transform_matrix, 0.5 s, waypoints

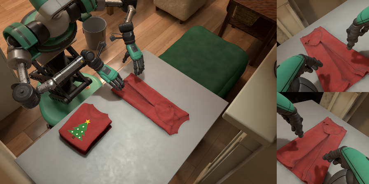R 509 -2 863, -1 21 -98, 99 12 2, 96, tips 15 -11 123, 21 102 125, 4 106 125, -13 107 122, -27 100 105. L 522 124 866, -2 -21 -98, -97 22 -3, 96, tips 15 11 123, 21 -105 124, 4 -106 125, -13 -107 122, -28 -105 102. Base. Camera 1057 -602 1952, -30 47 -83, 80 60 5
right matrix: -0.123 0.992 -0.007 0.509 0.971 0.122 0.208 -0.002 0.207 0.019 -0.978 0.863; gripper: 0.096; thumb: 0.015 -0.011 0.123; index: 0.021 0.102 0.125; middle: 0.004 0.106 0.125; ring: -0.013 0.107 0.122; little: -0.027 0.100 0.105
left matrix: -0.224 -0.974 -0.016 0.522 -0.953 0.223 -0.206 0.124 0.204 -0.031 -0.978 0.866; gripper: 0.096; thumb: 0.015 0.011 0.123; index: 0.021 -0.105 0.124; middle: 0.004 -0.106 0.125; ring: -0.013 -0.107 0.122; little: -0.028 -0.105 0.102
base: 0.000 0.000 0.000

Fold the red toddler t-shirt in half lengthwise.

right matrix: -0.119 0.992 0.032 0.515 0.972 0.110 0.208 -0.004 0.202 0.056 -0.978 0.854; gripper: 0.054; thumb: 0.015 0.016 0.124; index: 0.021 0.081 0.125; middle: 0.004 0.083 0.125; ring: -0.013 0.085 0.122; little: -0.028 0.079 0.109
left matrix: -0.223 -0.975 0.019 0.527 -0.954 0.215 -0.208 0.125 0.199 -0.065 -0.978 0.856; gripper: 0.053; thumb: 0.015 -0.016 0.124; index: 0.021 -0.079 0.125; middle: 0.004 -0.082 0.125; ring: -0.013 -0.085 0.122; little: -0.027 -0.085 0.110
